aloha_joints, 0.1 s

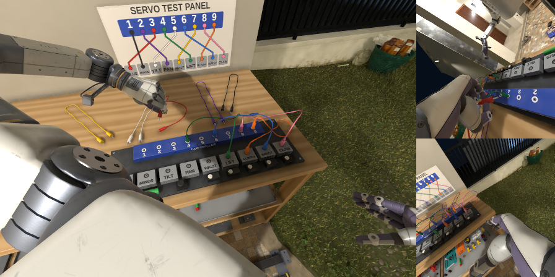R joints 14 67 -25 127 -91 40 -130, 426 -143 106, -21 82 -53, 98 15 -15, 96, tips 15 -12 123, 21 106 124, 4 106 125, -13 107 122, -28 104 102. L joints 33 116 -64 106 -3 63 45, 348 442 140, 40 -29 -87, -9 93 -35, 2, tips 17 -34 106, 19 -57 107, 7 -45 62, -10 -43 56, -22 -42 51. Torso joints 620. Base. Head 40 50. Camera 109 49 527, 49 41 -77, 64 -77 0
[0.579, 2.029, -1.109, 1.853, -0.050, 1.093, 0.785, 0.02, 0.017, -0.034, 0.106, 0.019, -0.057, 0.107, 0.007, -0.045, 0.062, -0.010, -0.043, 0.056, -0.022, -0.042, 0.051, 0.239, 1.172, -0.435, 2.224, -1.590, 0.697, -2.265, 1.00, 0.015, -0.012, 0.123, 0.021, 0.106, 0.124, 0.004, 0.106, 0.125, -0.013, 0.107, 0.122, -0.028, 0.104, 0.102, 0.620, 0.000, 0.000, 0.000, 0.696, 0.874]

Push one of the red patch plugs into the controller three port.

[0.675, 2.021, -1.202, 1.901, -0.044, 1.110, 0.542, 0.00, 0.018, -0.043, 0.102, 0.020, -0.049, 0.103, 0.007, -0.045, 0.062, -0.011, -0.043, 0.056, -0.022, -0.042, 0.051, 0.240, 1.172, -0.435, 2.224, -1.591, 0.698, -2.265, 1.00, 0.015, -0.012, 0.123, 0.021, 0.106, 0.124, 0.004, 0.106, 0.125, -0.013, 0.107, 0.122, -0.028, 0.104, 0.102, 0.620, 0.000, 0.000, 0.000, 0.694, 0.873]
